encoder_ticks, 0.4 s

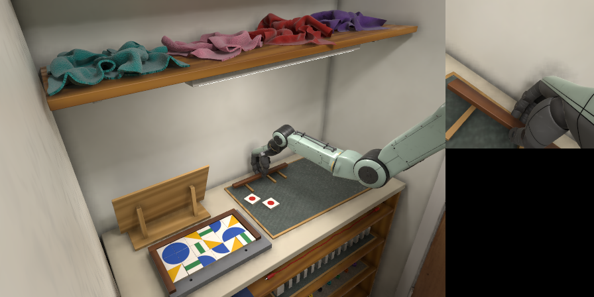R joints -15 29 68 -9 -60 15, 755 168 39, 0 0 -100, 100 3 0, 16, tips 20 37 149, 31 72 150, 9 72 150, -14 49 75. Torso joints 712. Camera -152 783 769, 79 -38 -48, -46 -89 -6
1882,2374,2821,1950,1360,2215,16,20,37,149,31,72,150,9,72,150,-14,49,75,712

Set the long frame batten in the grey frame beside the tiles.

1870,2366,2888,1947,1300,2217,1,21,54,144,30,62,147,8,64,146,-13,49,70,712
